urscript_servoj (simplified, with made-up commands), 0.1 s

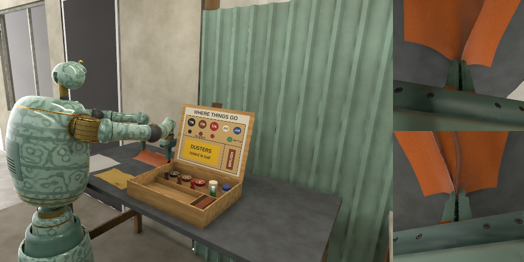R joints 90 15 -81 51 111 -106 -22, 644 -148 51, 0 0 -100, 100 3 0, 4. L joints 91 9 -84 51 112 -105 -13, 634 93 56, 1 0 -100, -100 -4 -1, 3. Torso joints 256. Base. Camera -424 -1270 599, 74 63 -23, 65 -76 4
right: servoj([1.5662, 0.2563, -1.4124, 0.8980, 1.9343, -1.8555, -0.3776])
right: rq_move(247)
left: servoj([1.5942, 0.1589, -1.4665, 0.8928, 1.9615, -1.8381, -0.2238])
left: rq_move(249)
set_torso([0.256])
set_base([0.000, 0.000, 0.0000])

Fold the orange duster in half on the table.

right: servoj([1.6042, 0.2609, -1.4083, 0.9387, 1.9842, -1.9146, -0.3147])
right: rq_move(254)
left: servoj([1.6306, 0.2088, -1.4543, 0.9728, 2.0154, -1.8938, -0.1697])
left: rq_move(255)
